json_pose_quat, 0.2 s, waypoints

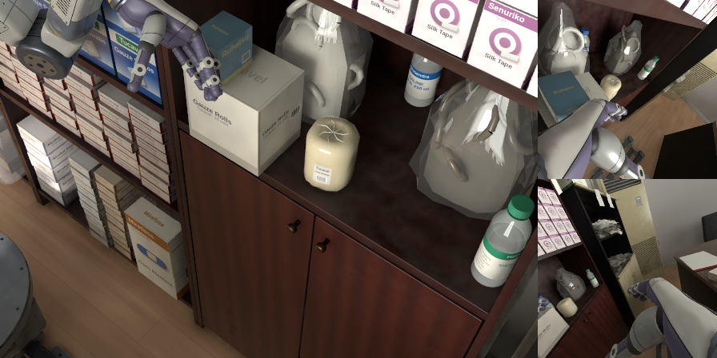R 522 -79 239, 17 85 -50, 98 -12 14, 96, tips 15 -12 123, 21 106 124, 4 106 125, -13 107 122, -28 104 102. L 590 304 239, 57 -64 -51, -54 -76 36, 96, tips 15 12 123, 21 -106 124, 4 -106 125, -13 -107 122, -28 -104 102. Base. Camera 1103 -187 899, -37 51 -77, 80 60 2
{"right": {"position": [0.522, -0.079, 0.239], "rotation": [0.283, -0.625, -0.601, -0.410], "gripper": 0.096, "thumb": [0.015, -0.012, 0.123], "index": [0.021, 0.106, 0.124], "middle": [0.004, 0.106, 0.125], "ring": [-0.013, 0.107, 0.122], "little": [-0.028, 0.104, 0.102]}, "left": {"position": [0.590, 0.304, 0.239], "rotation": [0.293, 0.851, -0.180, 0.397], "gripper": 0.096, "thumb": [0.015, 0.012, 0.123], "index": [0.021, -0.106, 0.124], "middle": [0.004, -0.106, 0.125], "ring": [-0.013, -0.107, 0.122], "little": [-0.028, -0.104, 0.102]}, "base": [0.000, 0.000, 0.000]}

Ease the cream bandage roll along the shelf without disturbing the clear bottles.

{}
